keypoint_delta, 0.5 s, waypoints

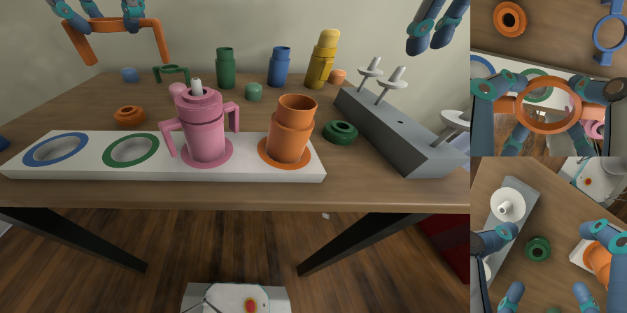R 231 30 182, 0 100 -1, -97 0 23, 78, tips 0 -46 123, 46 0 123, 0 45 123, -45 0 123. L -156 17 266, 0 100 0, 54 0 84, 56, tips 0 34 123, 34 0 123, 0 -35 123, -35 0 123. Base. Camera 1001, 0 71 71, 100 0 0

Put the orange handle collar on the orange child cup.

R601513495505500501496500503t500499500i500500500m500500500r499500500 L614480466484499492520500506t500486495i481500494m500521493r521500493
